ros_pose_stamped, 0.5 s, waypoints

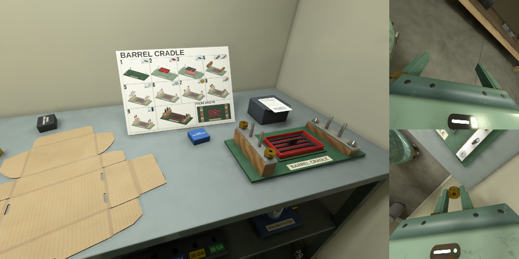R 440 -625 1040, 0 0 -100, 87 -50 0, 26. L -113 357 383, -86 -8 -51, -27 91 31, 110. Base. Head -14 34. Camera 222 -22 1238, 80 -20 -56, -25 -97 0
right_pose: {position: {x: 0.4397, y: -0.6252, z: 1.0401}, orientation: {x: 0.866, y: 0.501, z: -0.001, w: 0.001}}
right_gripper: {position: 0.0262}
left_pose: {position: {x: -0.1128, y: 0.3571, z: 0.3834}, orientation: {x: 0.198, y: -0.846, z: -0.068, w: 0.491}}
left_gripper: {position: 0.1100}
base: {forward: 0.0000, left: 0.0000, turn_left: 0.000}
head: {pan: -0.248, tilt: 0.599}

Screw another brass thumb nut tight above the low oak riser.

right_pose: {position: {x: 0.4843, y: -0.6056, z: 0.9754}, orientation: {x: 0.864, y: 0.504, z: -0.003, w: 0.000}}
right_gripper: {position: 0.0002}
left_pose: {position: {x: -0.1126, y: 0.3572, z: 0.3833}, orientation: {x: 0.198, y: -0.846, z: -0.068, w: 0.491}}
base: {forward: -0.0002, left: -0.0002, turn_left: 0.000}
